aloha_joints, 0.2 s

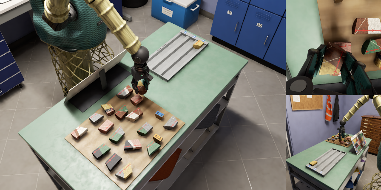R joints 148 13 3 112 -21 -38 45, 686 -278 114, -1 -1 -100, -52 -85 1, 47. Torso joints 608. Base. Camera 1223 -1081 1210, -35 54 -77, 84 54 0
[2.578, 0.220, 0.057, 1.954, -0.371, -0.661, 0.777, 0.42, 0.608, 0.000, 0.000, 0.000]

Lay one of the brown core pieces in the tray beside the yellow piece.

[2.558, 0.123, 0.116, 1.936, -0.267, -0.651, 0.941, 0.35, 0.609, 0.000, 0.000, 0.000]
